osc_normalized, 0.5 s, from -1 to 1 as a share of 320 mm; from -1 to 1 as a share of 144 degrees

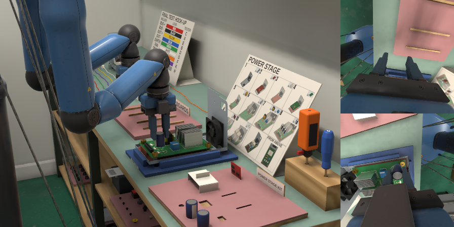R 361 -40 112, 0 -1 -100, -100 -1 0, 28. L 368 252 137, 0 0 -100, 100 0 0, 50. Base. Camera -138 -1462 704, 33 88 -33, 93 -36 -3

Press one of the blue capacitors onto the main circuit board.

[0.037, 0.249, -0.059, 0.000, 0.001, -0.005, 0.67, 0.000, 0.000, 0.000, 0.000, 0.000, 0.000, -0.07, 0.000, 0.000, 0.000]
